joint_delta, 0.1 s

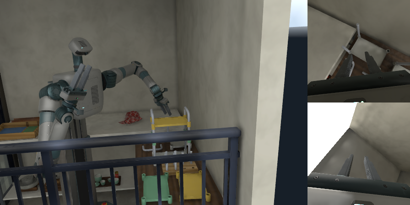R joints 21 28 13 138 -71 7 105, 476 -301 804, 36 34 87, -22 94 -27, 40. L joints 74 106 -103 132 -135 76 115, 299 663 265, 11 47 -88, 97 -23 0, 46. Torso joints 843. Base. Camera 1460 -1135 972, -56 78 -27, 82 57 -5

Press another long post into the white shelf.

R500497502500501504499500 L528422566526565617536500 B500500500
